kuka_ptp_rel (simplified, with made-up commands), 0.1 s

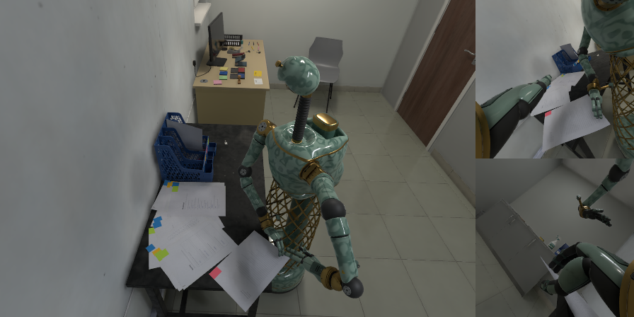R joints 41 -6 57 64 -93 30 -31, 219 213 7, 10 66 -75, 12 74 66, 25, tips 13 20 105, 18 58 105, 4 58 105. L joints 130 44 -51 69 -134 103 45, 262 383 227, -15 -39 -91, -53 81 -26, 25, tips 46 -87 62, 22 -121 81, 4 -129 85. Torso joints 651. Camera 696 653 1102, -37 -66 -66, -88 47 2

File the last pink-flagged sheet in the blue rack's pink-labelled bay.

R: PTP_REL {A1 0.06, A2 0.21, A3 0.18, A4 0.47, A5 0.31, A6 -0.14, A7 -0.51}
R: GRIP(16.0)
R: SET_thumb({thumb_x 0.0, thumb_y 1.5, thumb_z 0.1})
R: SET_index({index_x 0.0, index_y -2.1, index_z 0.0})
R: SET_middle({middle_x 0.0, middle_y -2.0, middle_z 0.0})
L: GRIP(24.5)
